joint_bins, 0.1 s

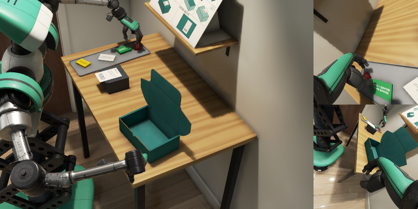R joints 49 69 -27 85 110 -98 -79, 456 -383 141, 0 1 -100, -1 100 1, 26, tips 14 27 125, 24 67 125, 6 67 126, -10 41 66, -21 39 59. L joints 37 95 -46 78 127 -47 -52, 458 585 82, 1 1 -100, -94 34 -1, 42, tips 15 -18 125, 24 -75 126, 6 -76 125, -10 -40 66, -21 -39 60. Torso joints 227. Base. Camera 480 -1266 1255, 5 75 -66, 100 -5 2

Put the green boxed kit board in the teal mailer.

128 128 128 128 128 128 128 68 128 128 128 128 128 128 128 128 128 128 128 128 128 128 128 129 125 129 121 131 118 113 170 128 128 128 128 128 128 128 128 128 128 128 128 128 128 128 128 128 128 128
